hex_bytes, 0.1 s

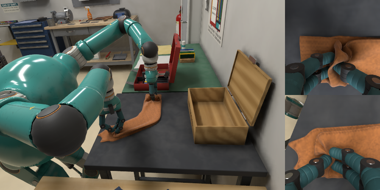R -151 470 571, 3 100 2, 91 -4 42, 0, tips 0 -9 145, 12 3 146, -12 5 147. L 11 473 798, 0 100 -2, -11 -2 -99, 0, tips 0 8 145, 12 -4 146, -12 -5 145. Base. Camera 1343, -4 50 87, 100 9 0

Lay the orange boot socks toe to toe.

8008008008008008009D38007978038008657FE8008497FA8008008008008008009F88008698018007A07FC8007A57FD800800800
